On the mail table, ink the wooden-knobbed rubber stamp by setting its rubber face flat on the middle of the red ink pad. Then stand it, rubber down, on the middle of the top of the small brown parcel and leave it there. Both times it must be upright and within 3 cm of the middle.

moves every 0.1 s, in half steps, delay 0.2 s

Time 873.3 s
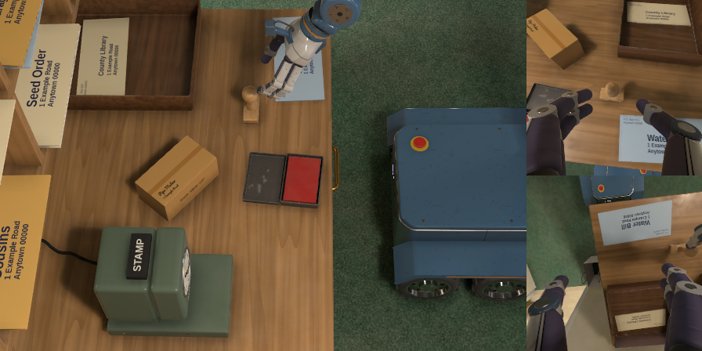C558 R492807565501600499490499400126t500425646i512574647m488574647e566707578 L496828512443582499498500600061t500540645i512462646m488462646e561703517

L502500501t500495500i500505500m500505500
L496510499500498500500
L487524499t500495500
L477542498499500498500t500495500i500505500m500505500
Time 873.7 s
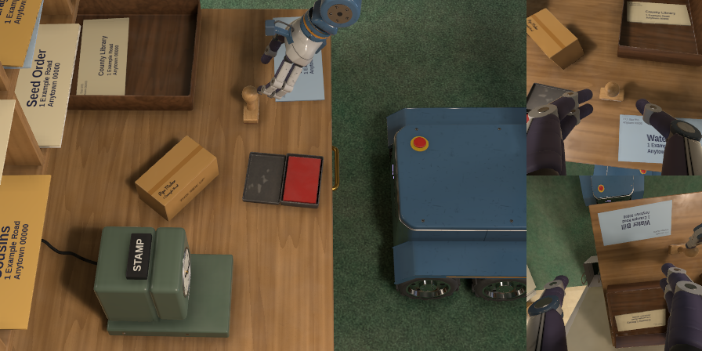C558 R492807565501600499490499400126t500425646i512574647m488574647e566707578 L496829512443582499497500600058t500538645i512463646m488463646e561703517

L470552497t500495500i500505500m500505500
L474544496t500495500
L485528498t500495500i500505500m500505500
L498510499t500496500i500504500m500504500
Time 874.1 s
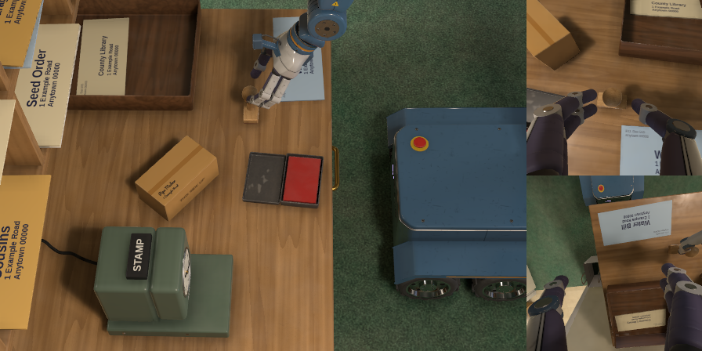C558 R492807565501600499490499400126t500425646i512574647m488574647e566707578 L490839511444583498497500600046t500532645i512469646m488469646e556711513

L504500501t500496500i500505500m500505500
Lt500496500i500504500m500504500
Lt500496500i500504500m500504500
Lt500496500i500504500m500504500
